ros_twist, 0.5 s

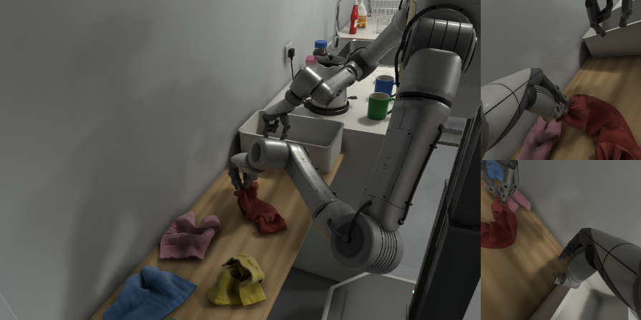R 500 -80 163, 0 0 -100, 94 35 0, 17, tips 15 28 134, 16 75 136, 7 47 80, -11 44 71. L 517 172 140, 15 -9 -98, -83 53 -18, 0, tips 17 -43 134, 26 -55 136, 5 -54 135, -11 -52 132. Camera 139 1014 818, 35 -77 -54, -92 -38 -6

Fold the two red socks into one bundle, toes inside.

right_twist: {linear: {x: 0.000, y: 0.000, z: 0.000}, angular: {x: 0.00, y: 0.00, z: 0.00}}
right_gripper: {position: 0.018}
right_thumb: {thumb_x: 0.000, thumb_y: 0.000, thumb_z: 0.000}
right_index: {index_x: 0.000, index_y: 0.000, index_z: 0.000}
right_middle: {middle_x: 0.000, middle_y: 0.000, middle_z: 0.000}
right_ring: {ring_x: 0.000, ring_y: 0.000, ring_z: 0.000}
left_twist: {linear: {x: -0.061, y: 0.034, z: -0.010}, angular: {x: -0.05, y: -0.07, z: -0.24}}
left_gripper: {position: 0.000}
left_thumb: {thumb_x: 0.000, thumb_y: 0.000, thumb_z: 0.000}
left_index: {index_x: 0.000, index_y: 0.000, index_z: 0.000}
left_middle: {middle_x: 0.000, middle_y: 0.000, middle_z: 0.000}
left_ring: {ring_x: 0.000, ring_y: 0.000, ring_z: 0.000}
